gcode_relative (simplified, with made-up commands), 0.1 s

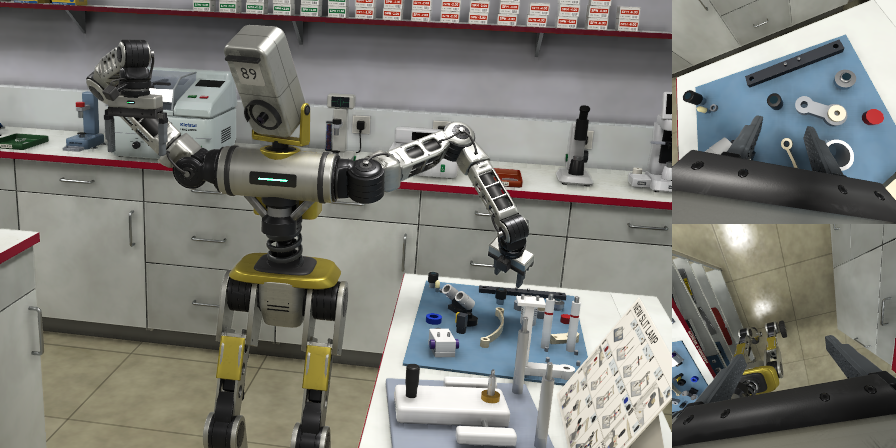R 301 -269 483, 0 0 -100, 0 -100 0, 110. L -119 602 118, -59 3 -81, 44 85 -29, 58. Base. Camera 2003 468 846, -95 -15 -28, -17 98 4

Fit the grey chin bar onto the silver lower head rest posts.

T2 G91 G1 X-20.1 Y7.0 Z-1.7 A2.2 B0.8 C3.3 S58.0
